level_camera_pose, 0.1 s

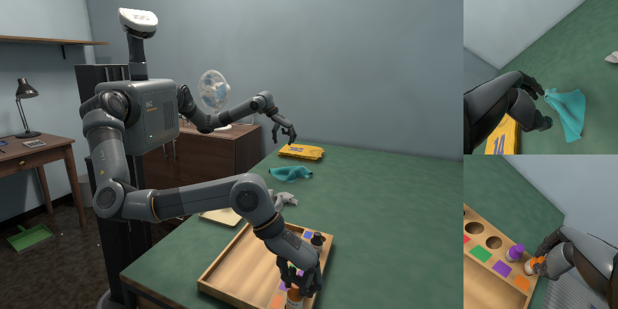R 136 446 450, 0 100 -1, 91 -1 -43, 13, tips 17 31 123, 25 58 124, 6 62 125, -13 42 59. L 246 366 1256, 0 100 0, -94 0 34, 50, tips 17 -13 123, 27 -80 125, 6 -80 124, -13 -40 66. Base. Camera 536, 0 33 95, 100 0 0
R534611363500600499591499457013t500500500i500500500m500500500r500500500 L562592564500600500406500534050t500500500i500500500m500500500r500500500 B500500500

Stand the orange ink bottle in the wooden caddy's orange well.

R534613362500600499591499457000t500507498i500498499m500495498r500500499 L562592564500600500406500534051
